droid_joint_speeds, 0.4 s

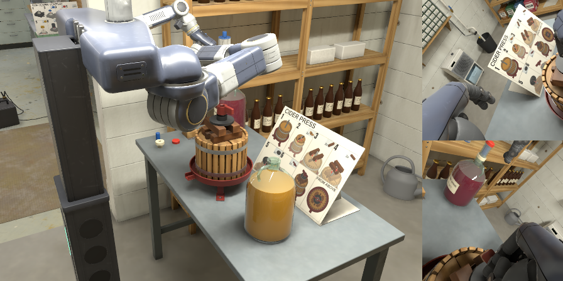R joints -24 98 -106 74 62 -65 80, 408 260 1083, 4 2 -100, 86 50 5, 0, tips 21 44 80, 18 46 123, 6 44 74, -10 40 67, -23 38 59. L joints 80 92 -78 72 115 -77 -48, 483 453 1172, 0 0 -100, -77 64 0, 90, tips 15 6 125, 24 -99 126, 7 -99 126, -10 -40 66, -21 -39 60. Torso joints 688. Base. Camera -205 -901 1604, 41 79 -46, 89 -46 0

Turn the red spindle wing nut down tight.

[0.33, -0.02, 0.01, -0.06, 0.07, 0.23, -0.34, 1.00, 0.000, 0.000, 0.000, 0.000, 0.000, 0.000, 0.000, 0.000, 0.000, 0.000, 0.000, 0.000, 0.000, 0.000, 0.000, 0.01, 0.00, 0.00, 0.01, 0.00, 0.00, 0.01, 0.06, 0.000, 0.000, 0.000, 0.000, 0.000, 0.000, 0.000, 0.000, 0.000, 0.000, 0.000, 0.000, 0.000, 0.000, 0.000, 0.000, 0.000, 0.000, 0.000]
